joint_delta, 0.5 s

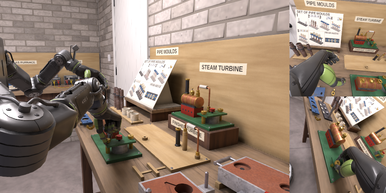R joints 51 55 -64 125 56 -60 21, 408 -127 913, 1 1 -100, 69 72 2, 0, tips 13 43 121, 15 71 125, 6 45 62, -10 42 56, -22 42 51. L joints 30 54 -17 134 49 -79 84, 457 188 1058, 23 -60 -77, -93 -36 0, 62, tips 15 -8 124, 21 -85 125, 4 -86 126, -13 -86 122, -28 -88 109. Torso joints 440. Camera 252 -819 1196, 40 90 -18, 91 -41 -1

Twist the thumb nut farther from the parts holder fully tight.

R495492505511461473562499t511544463i514439457m500499501r500500500l501499501 L500499499499500500499500t500500500i500500500m500499500r500499500l500501500
